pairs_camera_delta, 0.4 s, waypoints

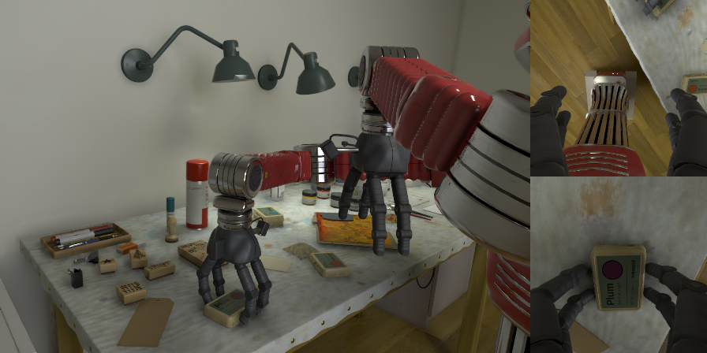R -59 228 707, -4 97 22, 80 17 -57, 72, tips 19 -47 147, 18 41 147, -18 42 147, -18 -41 147. L 165 80 617, -5 97 23, -14 -23 96, 126, tips 18 74 147, 18 -74 147, -18 -74 147, -18 74 147. Camera 401, 5 -97 -23

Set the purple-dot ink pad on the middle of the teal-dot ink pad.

R: position x=+0 y=+4 z=+0 rotation rx=+0.0 ry=+0.0 rz=+0.1 grip=-14 thumb thumb_x=+0 thumb_y=+9 thumb_z=-1 index index_x=+0 index_y=-9 index_z=-1 middle middle_x=+0 middle_y=-10 middle_z=-1 ring ring_x=+0 ring_y=+7 ring_z=-1 | L: position x=+0 y=+0 z=+0
